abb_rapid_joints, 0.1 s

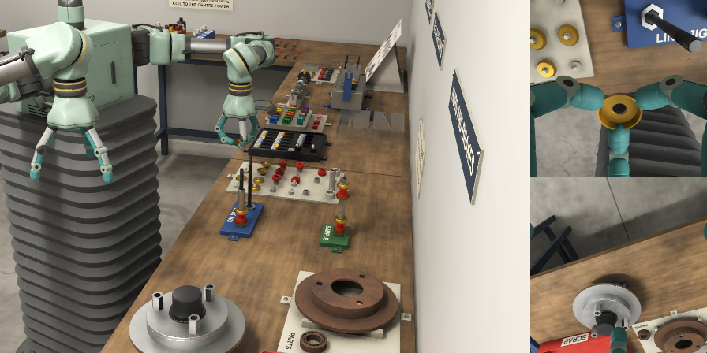R joints 108 70 -83 117 -126 138 121, 383 -369 283, 1 0 -100, 55 84 0, 142, tips 0 -82 147, 71 41 147, -71 41 147. L joints 87 41 -81 118 -130 119 -12, 431 171 163, 0 0 -100, 66 -75 0, 28, tips 0 23 132, 19 -10 131, -19 -11 131. Torso joints 412. Base. Camera 1246 -1190 776, -43 81 -40, 87 49 3
T_ROB_R: MoveAbsJ [107.6,69.8,-83.2,116.7,-126.2,137.5,120.6], vmax, fine, tool0;
T_ROB_R: g_MoveTo 142.1;
T_ROB_R: Set_thumb [0.0,-81.8,146.7];
T_ROB_R: Set_index [70.7,40.8,146.7];
T_ROB_R: Set_middle [-70.7,40.8,146.7];
T_ROB_L: MoveAbsJ [86.9,41.1,-81.4,118.4,-129.8,119.3,-11.8], vmax, fine, tool0;
T_ROB_L: g_MoveTo 28.5;
T_ROB_L: Set_thumb [0.0,22.8,131.8];
T_ROB_L: Set_index [18.9,-10.2,131.1];
T_ROB_L: Set_middle [-19.5,-11.0,131.4];
Set_torso [412.1];
Set_base [0.0,0.0,0.0];

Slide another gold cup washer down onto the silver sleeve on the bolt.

T_ROB_R: MoveAbsJ [107.6,69.9,-83.1,116.7,-126.1,137.5,120.6], vmax, fine, tool0;
T_ROB_L: MoveAbsJ [92.1,31.4,-81.6,107.6,-127.7,121.9,-13.8], vmax, fine, tool0;
T_ROB_L: g_MoveTo 13.6;
T_ROB_L: Set_thumb [0.0,14.8,127.7];
T_ROB_L: Set_index [9.4,-4.0,125.1];
T_ROB_L: Set_middle [-8.6,-5.1,124.5];
Set_base [-0.1,0.0,0.0];
